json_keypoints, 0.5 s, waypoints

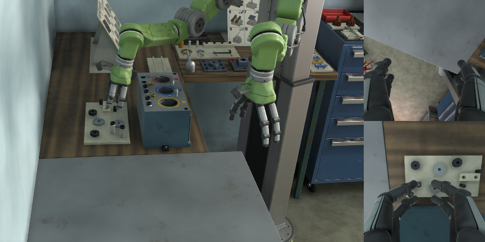R 578 -76 131, 21 -11 -97, -39 -92 1, 26, tips 18 -21 147, 18 21 146, -18 22 147, -18 -21 147. L 418 480 291, 0 0 -100, 0 -100 0, 126, tips 18 74 147, 18 -74 147, -18 -74 147, -18 74 147. Base. Camera 1255 1392 1017, -47 -72 -51, -85 52 6
{"right": {"points": [551.9, -63.2, 247.2, 586.4, -54.8, 130.3, 568.6, -96.9, 131.0], "thumb": [18.3, -20.5, 146.5], "index": [18.4, 21.2, 146.5], "middle": [-18.4, 21.6, 146.9], "ring": [-18.4, -21.1, 146.5]}, "left": {"points": [417.9, 480.4, 411.2, 417.8, 407.4, 291.2, 417.8, 553.5, 291.2], "thumb": [18.4, 74.0, 146.6], "index": [18.4, -74.1, 146.5], "middle": [-18.4, -74.1, 146.5], "ring": [-18.4, 74.1, 146.5]}, "base": [0.0, 0.0, 0.000]}

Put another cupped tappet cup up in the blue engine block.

{"right": {"points": [576.3, -53.0, 179.6, 613.9, -50.5, 63.4, 588.8, -88.7, 63.4], "thumb": [18.3, -21.4, 146.5], "index": [18.4, 21.1, 146.5], "middle": [-18.4, 21.1, 146.8], "ring": [-18.4, -21.3, 146.5]}, "left": {"points": [417.3, 480.6, 411.3, 417.2, 407.4, 291.3, 417.2, 553.5, 291.2]}, "base": [0.0, -0.1, 0.000]}
